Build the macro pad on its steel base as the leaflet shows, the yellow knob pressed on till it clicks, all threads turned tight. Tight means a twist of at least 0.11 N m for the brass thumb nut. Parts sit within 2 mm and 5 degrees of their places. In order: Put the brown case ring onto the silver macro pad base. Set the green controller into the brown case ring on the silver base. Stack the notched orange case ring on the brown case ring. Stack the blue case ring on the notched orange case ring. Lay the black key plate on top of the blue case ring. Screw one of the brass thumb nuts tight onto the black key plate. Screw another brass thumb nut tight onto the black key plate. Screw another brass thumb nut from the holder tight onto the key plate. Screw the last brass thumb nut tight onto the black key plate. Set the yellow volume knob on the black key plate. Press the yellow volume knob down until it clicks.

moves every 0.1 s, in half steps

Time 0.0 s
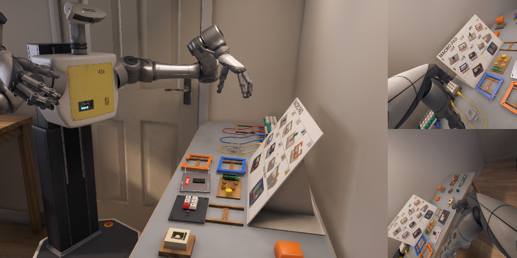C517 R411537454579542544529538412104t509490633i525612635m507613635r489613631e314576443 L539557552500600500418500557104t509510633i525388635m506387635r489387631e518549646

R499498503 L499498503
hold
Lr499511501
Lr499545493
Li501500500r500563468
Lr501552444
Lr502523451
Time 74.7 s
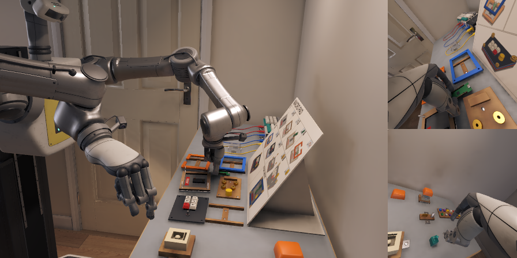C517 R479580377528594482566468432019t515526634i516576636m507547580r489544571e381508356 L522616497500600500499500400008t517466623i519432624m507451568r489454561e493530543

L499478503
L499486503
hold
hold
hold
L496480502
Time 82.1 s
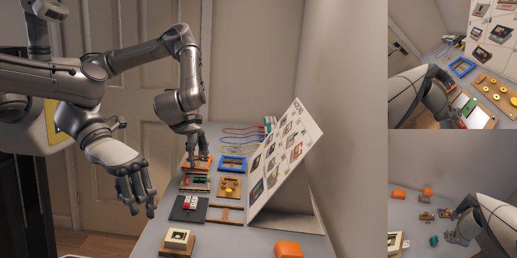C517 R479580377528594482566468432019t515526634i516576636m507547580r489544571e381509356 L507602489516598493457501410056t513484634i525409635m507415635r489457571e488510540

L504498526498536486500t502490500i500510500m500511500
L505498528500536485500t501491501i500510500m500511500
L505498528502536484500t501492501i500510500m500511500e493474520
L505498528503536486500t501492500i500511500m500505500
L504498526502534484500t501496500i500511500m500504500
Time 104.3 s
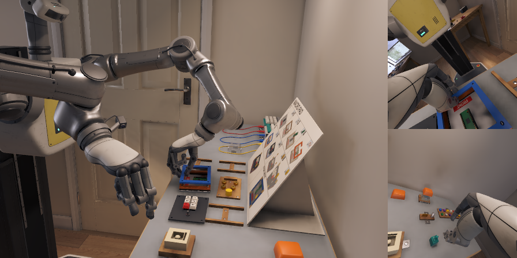C517 R479580377528594482566468432019t515526634i516576636m507547580r489544571e381509356 L494611482499600500600501492006t517461634i525439635m507439635r489453560e492522546

L498506501t499480492
Lt499480493
Lt499480493
Lt498480493
Lt498480492
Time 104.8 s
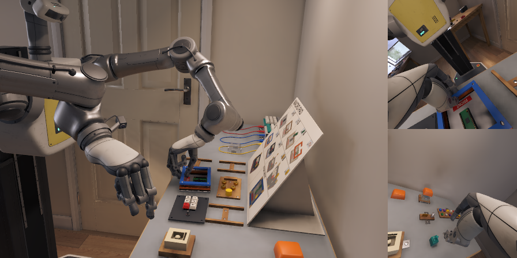C517 R479580377528594482566468432019t515526634i516576636m507547580r489544571e381509356 L494612482499600499600501492006t517461634i525439635m507440635r489453560e492522546

L499500503t498480492
L499504503t498480492
L497508503t498480493
L497508503t498480493
L497506503t499490497i499505499m499505498
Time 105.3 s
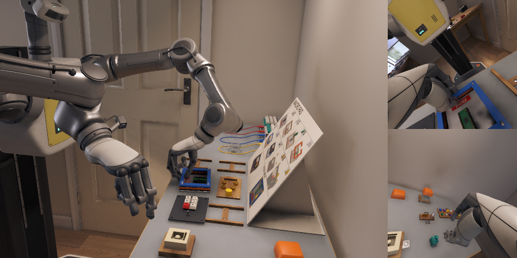C517 R479580377528594482566468432019t515526634i516576636m507547580r489544571e381509356 L494613482499600499600501492006t517461634i525439635m507440635r489453560e492523545

L499502503t500500499i500499500m500501500
Lt500500499m500499500
Lt500500499
Lt500499500i500499500m500499500
Lt500501500i500499500m500499500
Lt500503500i500496500m500496500
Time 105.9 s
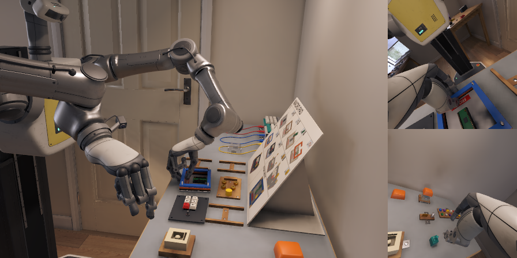C517 R479580377528594482566468432019t515526634i516576636m507547580r489544571e381509356 L494614482499600499600501492010t516464634i525437635m507438636r489453560e492524545

Li500497500
Li500497500m500496500r500501503
Lt500500501r500502506
Lr500503507
Lr500502506
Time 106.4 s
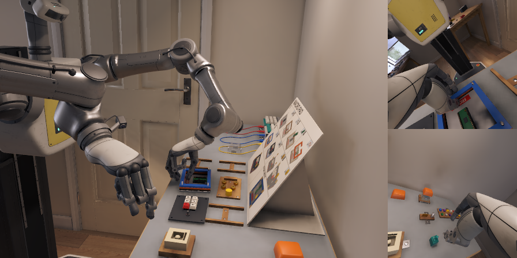C517 R479580377528594482566468432019t515526634i516576636m507547580r489544571e381509356 L494614482499600499600501492017t516466634i525433635m507433636r489455565e492524545

Lr500501504
Lr500500503
hold
hold
L498484501
L498468501499500498500
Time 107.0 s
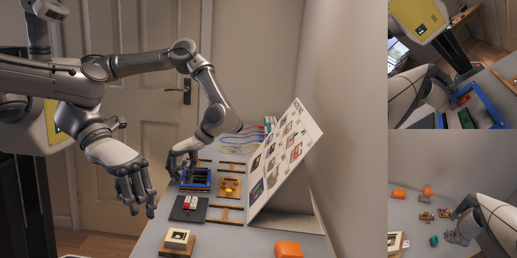C517 R479580377528594482566468432019t515526634i516576636m507547580r489544571e381509356 L494613482499600500600501492017t516466635i525433635m507433636r489456571e492523545

L497456499496502495500
L498456494492502490500t500501500i500499500m500499500
L501460476484502483500t499504500i500495500m500496500
L504468457479502476500t499508500i500492500m500492500
L504480440477502475500t498510500i500490500m500490500e491474482
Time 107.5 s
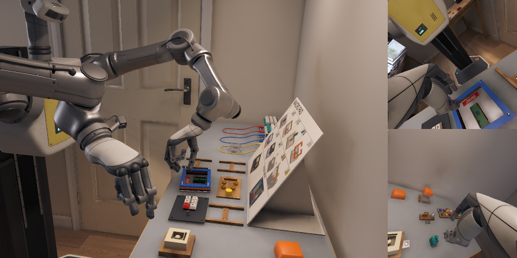C517 R479580377528594482566468432019t515526634i516576636m507547580r489544571e381509356 L495603476510599490599489491025t515470635i525429635m507429636r489456571e490514548

L507492432479502474500t498511500i500489500m500489500e492486475
L509498425481502480500t499508500i500492500m500492500e496502463
L513500419485502484500i500495500
L514500417490504491500
L514502417492504497500
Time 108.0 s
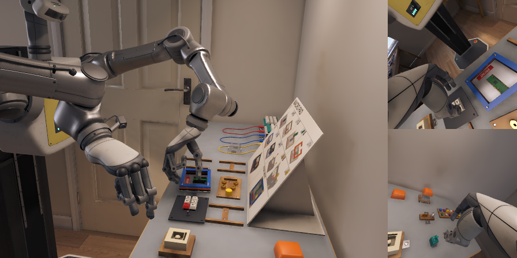C517 R479580377528594482566468432019t515526634i516576636m507547580r489544571e382508356 L499602456525594476596472492048t513481635i526417635m507417636r489456571e488514537

L510504435495504498500
L505508459
L502506484
hold
L499498503
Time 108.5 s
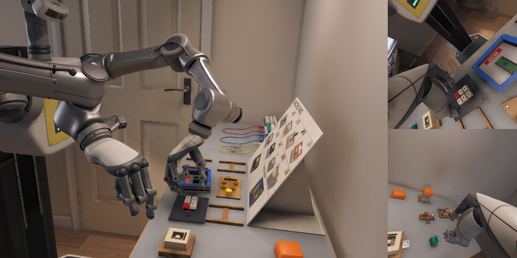C517 R479580377528594482566468432019t515526634i516576636m507547580r489544571e382508356 L501604446525593474595471491048t513481635i526417635m507417636r489456571e487519529

hold
hold
hold
L501502502505500507500
L501504502512500513500
L502510499518500518500
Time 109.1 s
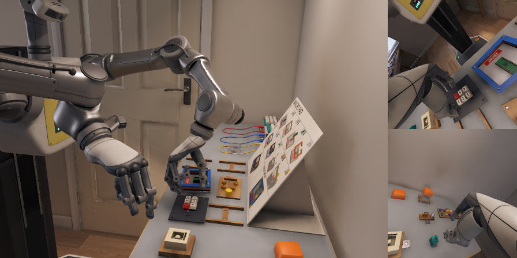C517 R479580377528594482566468432019t515526634i516576636m507547580r489544571e381508356 L501604446521595477596476489048t513481635i526417635m507417636r489456571e487522526

L503514497523500521500
L503516497527500524500
L501514497525500524500
L499514498520500518500
L498514501513500512500
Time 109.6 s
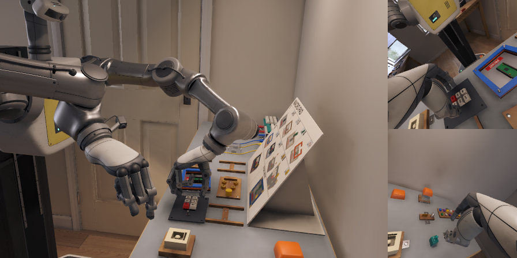C517 R479580377528594482566468432019t515526634i516576636m507547580r489544571e382508356 L501608445502600497599498487048t513481635i526417635m507417636r489456571e481540509

L496516502
L495520504
L495524504
L497522503
L497514503
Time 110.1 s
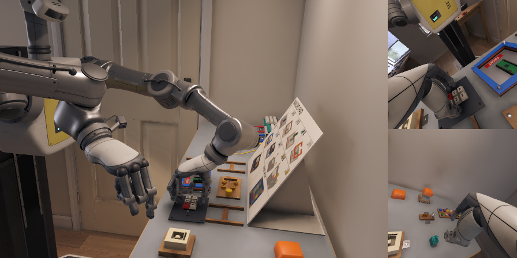C517 R479580377528594482566468432019t515526634i516576636m507547580r489544571e382508356 L501614445499600500599501487048t513481635i526417635m507417636r489456571e479548505

hold
hold
hold
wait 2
L494498507
hold
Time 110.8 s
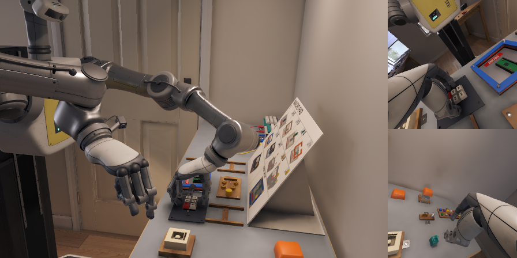C517 R479580377528594482566468432019t515526634i516576636m507547580r489544571e382508356 L501615445500600500599500487048t513481635i526417635m507417636r489456571e479548506

hold
L496496506
hold
hold
Lt501494500i500504500m500504500
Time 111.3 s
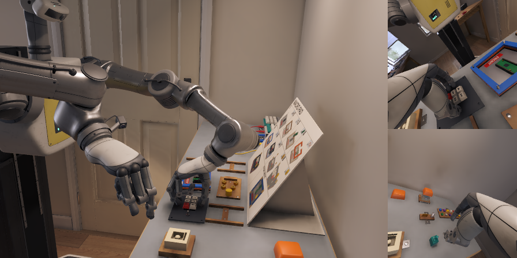C517 R479580377528594482566468432019t515526634i516576636m507547580r489544571e382508356 L501615445500600500599500487048t513481635i526417635m507417636r489456571e479547506

Lt501492500i500505500m500506500
Li500505500m500506500
Lt501494500i500505500m500506500
Lt500499500i500505500m500506500
Li500505500m500506500
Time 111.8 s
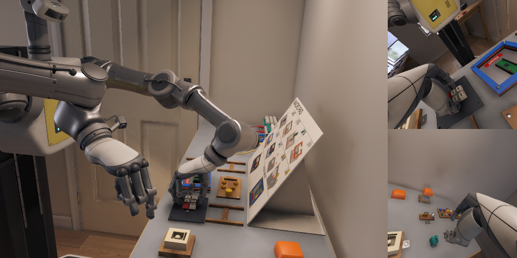C517 R479580377528594482566468432019t515526634i516576636m507547580r489544571e382508356 L501615445500600500599500487033t515473635i526424635m507424636r489456571e479547506

Lt500497499i500501500m500502499
Lt501488497i500502499m500504498r500500499
Lt502479495i499506498m499507497r500500497
Lt502476493i499510497m499511496
Lt502478494r500500497
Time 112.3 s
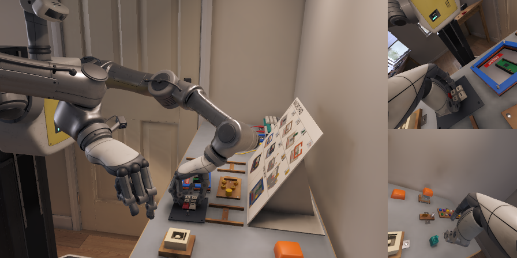C517 R479580377528594482566468432019t515526634i516576636m507547580r489544571e382508356 L501615445500600500599500487029t515471634i526426635m507426636r489456568e479547506

Lt502478494r500500497
Lt502478494r500500497
Lt502478494r500499497
Lt502478494r500499497
L497492503t502478494r500499497
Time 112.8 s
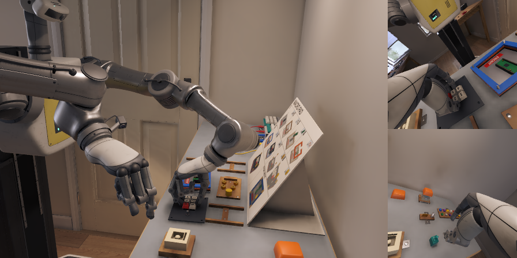C517 R479580377528594482566468432019t515526634i516576636m507547580r489544571e382508356 L501615445500600500599500487029t515471634i526426635m507426636r489455564e479547506

L497480503t502478494r500499497
L497460508t502478493
L496442517t501478493m500512496r500499498
L497436540500498500500t501478493r500499499
L499438572500494500500t501479494e535412576
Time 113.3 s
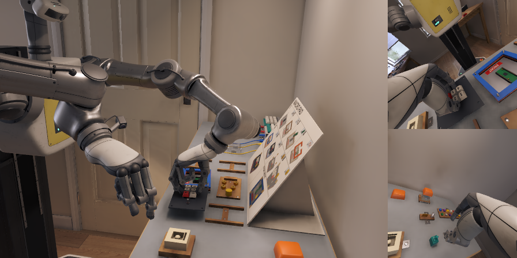C517 R479580377528594482566468432019t515526634i516576636m507547580r489544571e382508356 L501605448500600500599500487029t515471634i526426635m507426636r489454560e482537511

L500452601500494500500t501479494
L500470617501494502500t501479494
L501490620501494502500t501479494
L502504618501494502500t501479494
L500514597t501479494
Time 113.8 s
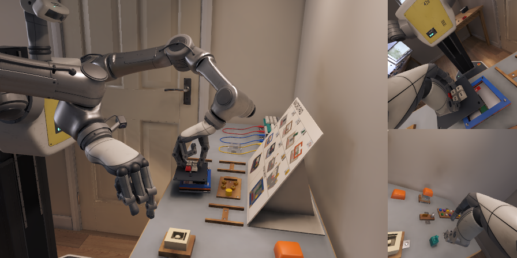C517 R479580377528594482566468432019t515526634i516576636m507547580r489544571e381509356 L502599475501600500600499492029t515471634i526426635m507426636r489454560e490519540

L500526563501498502500t501479494
L499526529t501479494
L497514510t501479494
Lt501479494
Lt501479494
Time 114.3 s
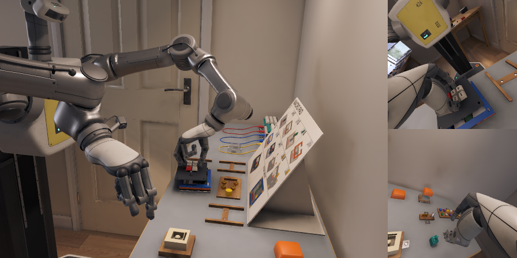C517 R479580377528594482566468432019t515526634i516576636m507547580r489544571e381509356 L502603483500600500600500493029t515471634i526426635m507426636r489454560e492520547

Lt501479494
Lt501479494
Lt501479494
L500500500t501479494
Lt501479494e498500490
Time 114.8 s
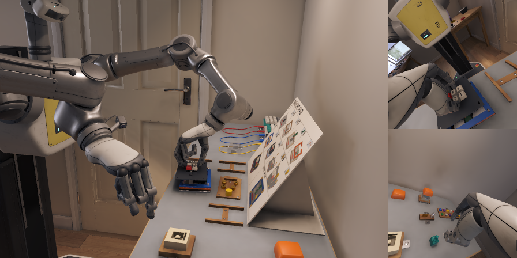C517 R479580377528594482566468432019t515526634i516576636m507547580r489544571e381509356 L502603483500600500600500493029t515471634i526426635m507426636r489454560e492520547

Lt501479494
Lt501479494
Lt501479494
L502498504t501479494
L510504509499498498500t501479494
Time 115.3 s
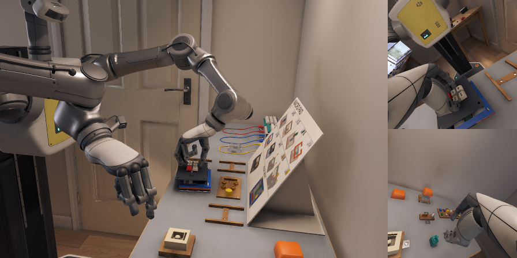C517 R479580377528594482566468432019t515526634i516576636m507547580r489544571e381509356 L503603483500600500600500493029t515471634i526426635m507426636r489454560e491520546

L516512513497498499500t501479494
L516514513t501479494
L510510509497500499500t501479494
L502508506t501479494
L499508503t501479494
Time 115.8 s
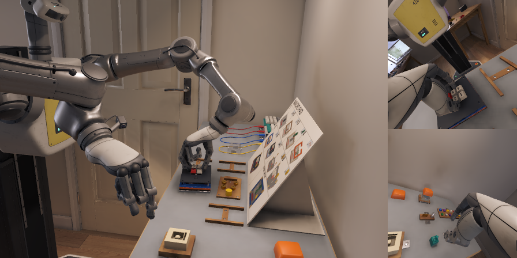C517 R479580377528594482566468432019t515526634i516576636m507547580r489544571e381509356 L506607485501600499600499494029t515471634i526426635m507426636r489454560e492522547

L498510501t501479494
L498510501t501479494
Lt501479494
Lt501479494
Lt501479494
Lt501479494
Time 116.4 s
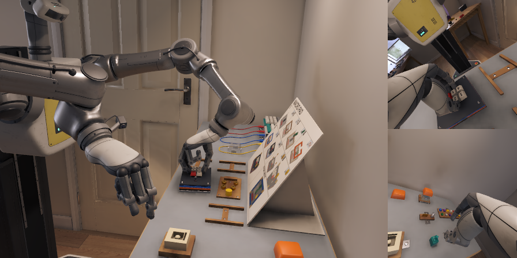C517 R479580377528594482566468432019t515526634i516576636m507547580r489544571e381509356 L506609485501600499600499494029t515471634i526426635m507426636r489454560e492523547

Lt501479494
L497492503t501479494
L496484502t501479494
L493480499t501479494
L488478496t501479494
L483480494t501479494
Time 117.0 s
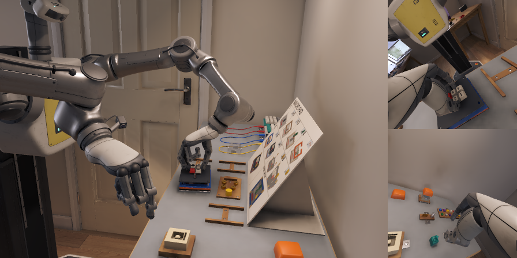C517 R479580377528594482566468432019t515526634i516576636m507547580r489544571e381509356 L505606484501600499600499494029t515471634i526426635m507426636r489454560e492521547

L484480493498502501500t501479494
L488488498t501479494
Lt501479494
L499498503t501479494
Lt501479494
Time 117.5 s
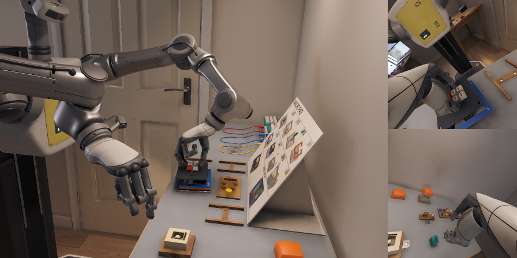C517 R479580377528594482566468432019t515526634i516576636m507547580r489544571e381509356 L503603483500600498600499493029t515471634i526426635m507426636r489454560e492520547

L499500503t501479494
L507506506501498502500t501479494
L515512511t501479494
L513514512t501479494
L508512510t501479494
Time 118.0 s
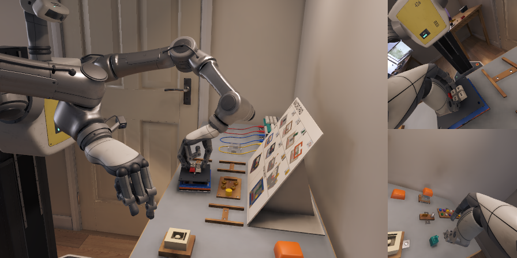C517 R479580377528594482566468432019t515526634i516576636m507547580r489544571e381509356 L505605484499600498600501494029t515471634i526426635m507426636r489454560e492522547

L502510506t501479494
L499508503t501479494
L496508502t501479494
L498510501t501479494
L499506503t501479494
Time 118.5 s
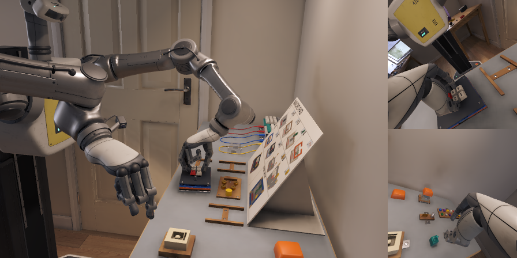C517 R479580377528594482566468432019t515526634i516576636m507547580r489544571e381509356 L505608485499600498600501494029t515471634i526426635m507426636r489454560e493524547

Lt501479494
L497496503499500498500t501479494
Lt501479494
Lt501479494
Lt501479494
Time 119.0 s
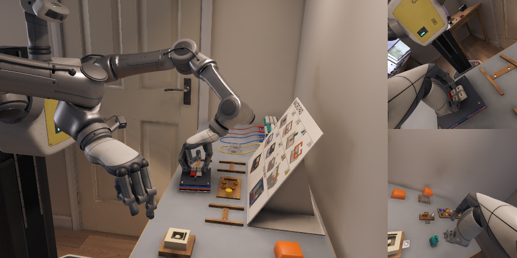C517 R479580377528594482566468432019t515526634i516576636m507547580r489544571e381509356 L505609485500600498600500494029t515471634i526426635m507426636r489454560e493524547

L498492501t501479494
L498486501t501479494
L493480499t501479494
L488478496t501479494
L483478494t501479494
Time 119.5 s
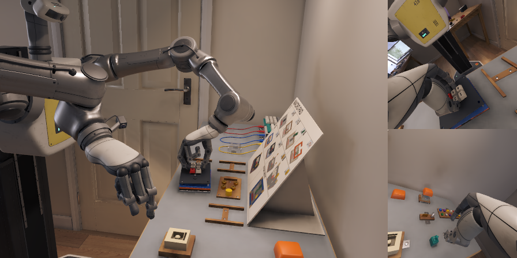C517 R479580377528594482566468432019t515526634i516576636m507547580r489544571e381509356 L505605484500600498600500494028t515471634i526426635m507427636r489454560e492522548

L482482492t501478493
L486488493t501478493m499510496
Lt501478493m499509496
Lt501478493
Lt501478493
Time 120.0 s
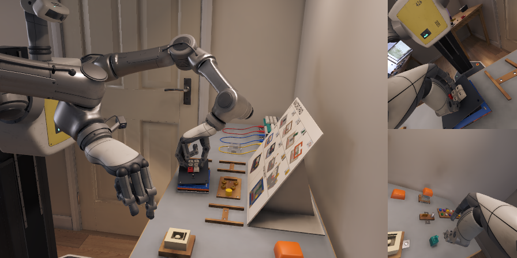C517 R479580377528594482566468432019t515526634i516576636m507547580r489544571e381509356 L503603483500600498600499494028t515471634i526426635m507428635r489454560e492520547

Lt501478493
L496498502500500500500t501478493
L496498502t501478494
Lt501478494
L499500503496502502500t501479494
L500502504493502503500t501478493
